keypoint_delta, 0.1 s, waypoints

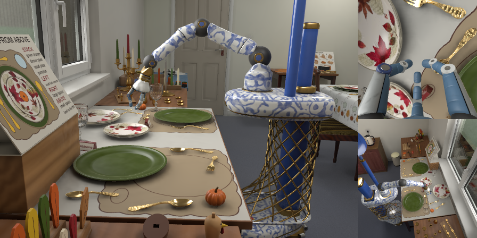R -230 375 1705, -33 94 1, 94 33 -2, 25, tips 0 -21 147, 17 10 147, -18 11 146. Base. Camera 457, 0 25 97, 100 -2 0

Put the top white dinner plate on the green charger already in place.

R491516475465477500467494500t500499501i500500500m500500500 B500500500
